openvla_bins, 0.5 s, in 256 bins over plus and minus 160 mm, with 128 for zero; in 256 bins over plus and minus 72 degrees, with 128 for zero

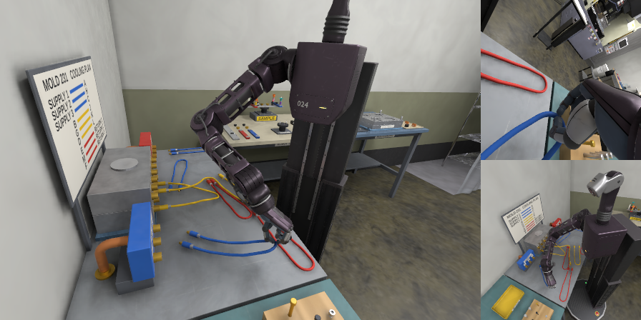R 102 234 625, -10 98 19, 99 11 -8, 1, tips 15 26 91, 16 42 92, 6 38 53, -9 36 47, -18 35 43. Base. Camera 572, 7 -90 -44

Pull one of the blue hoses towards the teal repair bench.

153 179 141 128 128 128 0 128 128 128 128 128 128 128 128 128 128 128 128 128 128 128 128 128 128
